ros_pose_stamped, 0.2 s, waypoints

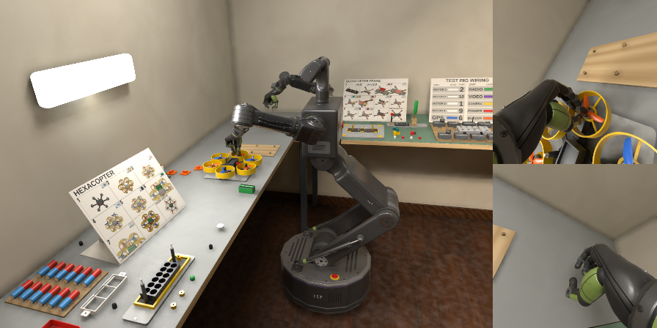R 399 -393 1009, 1 0 -100, 94 -34 1, 11, tips 17 29 106, 18 65 108, 6 44 74, -10 40 66, -21 39 59. L 479 43 884, 4 -4 -100, -75 66 -6, 16, tips 14 -32 125, 24 -62 126, 6 -62 126, -10 -40 66, -21 -39 60. Base. Camera -224 1730 1590, 33 -86 -39, -94 -33 -8
right_pose: {position: {x: 0.3990, y: -0.3934, z: 1.0090}, orientation: {x: 0.819, y: 0.574, z: 0.005, w: 0.001}}
right_gripper: {position: 0.0106}
right_thumb: {thumb_x: 0.0174, thumb_y: 0.0289, thumb_z: 0.1064}
right_index: {index_x: 0.0177, index_y: 0.0650, index_z: 0.1078}
right_middle: {middle_x: 0.0058, middle_y: 0.0439, middle_z: 0.0738}
right_ring: {ring_x: -0.0097, ring_y: 0.0400, ring_z: 0.0660}
right_little: {little_x: -0.0212, little_y: 0.0387, little_z: 0.0592}
left_pose: {position: {x: 0.4795, y: 0.0427, z: 0.8843}, orientation: {x: -0.409, y: 0.912, z: -0.026, w: 0.011}}
left_gripper: {position: 0.0156}
left_thumb: {thumb_x: 0.0141, thumb_y: -0.0316, thumb_z: 0.1246}
left_index: {index_x: 0.0241, index_y: -0.0621, index_z: 0.1255}
left_middle: {middle_x: 0.0062, middle_y: -0.0623, middle_z: 0.1256}
left_ring: {ring_x: -0.0097, ring_y: -0.0404, ring_z: 0.0659}
left_little: {little_x: -0.0215, little_y: -0.0392, little_z: 0.0596}
base: {forward: 0.0000, left: 0.0000, turn_left: 0.000}

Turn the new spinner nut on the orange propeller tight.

right_pose: {position: {x: 0.3995, y: -0.3935, z: 1.0088}, orientation: {x: 0.819, y: 0.574, z: 0.005, w: 0.001}}
right_gripper: {position: 0.0105}
right_thumb: {thumb_x: 0.0174, thumb_y: 0.0287, thumb_z: 0.1065}
right_index: {index_x: 0.0171, index_y: 0.0646, index_z: 0.1076}
right_middle: {middle_x: 0.0057, middle_y: 0.0439, middle_z: 0.0732}
right_ring: {ring_x: -0.0097, ring_y: 0.0399, ring_z: 0.0657}
right_little: {little_x: -0.0210, little_y: 0.0387, little_z: 0.0593}
left_pose: {position: {x: 0.4728, y: 0.0560, z: 0.8829}, orientation: {x: -0.408, y: 0.912, z: -0.026, w: 0.012}}
left_gripper: {position: 0.0131}
left_thumb: {thumb_x: 0.0138, thumb_y: -0.0333, thumb_z: 0.1241}
left_index: {index_x: 0.0241, index_y: -0.0617, index_z: 0.1251}
left_middle: {middle_x: 0.0062, middle_y: -0.0619, middle_z: 0.1251}
left_ring: {ring_x: -0.0097, ring_y: -0.0405, ring_z: 0.0661}
left_little: {little_x: -0.0212, little_y: -0.0393, little_z: 0.0593}
base: {forward: 0.0001, left: -0.0001, turn_left: 0.000}
